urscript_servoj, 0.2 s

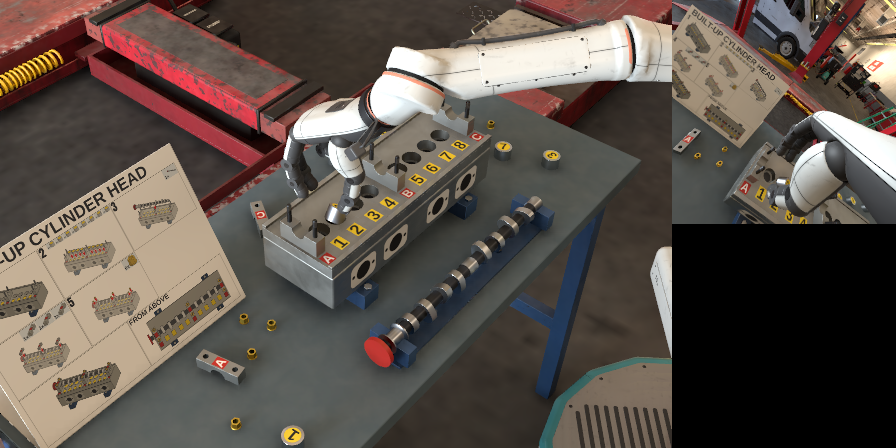R joints -10 25 71 -49 68 34, 777 42 244, 1 -1 -100, 84 -55 1, 52, tips 21 30 177, 34 103 178, 9 103 178, -14 57 91, -31 56 82. Torso joints 416. Base. Camera 691 1104 1178, 5 -73 -68, -100 -7 0
servoj([-0.1692, 0.4422, 1.2366, -0.8472, 1.1905, 0.5997])
rq_move(158)
set_thumb([0.021, 0.030, 0.177])
set_index([0.034, 0.103, 0.178])
set_middle([0.009, 0.103, 0.178])
set_ring([-0.014, 0.057, 0.091])
set_little([-0.031, 0.056, 0.082])
set_torso([0.416])
set_base([0.000, 0.000, 0.0000])

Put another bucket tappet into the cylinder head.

servoj([-0.2259, 0.4742, 1.1905, -0.8525, 1.2180, 0.6037])
set_index([0.034, 0.102, 0.178])
set_ring([-0.014, 0.057, 0.094])
set_little([-0.030, 0.056, 0.084])
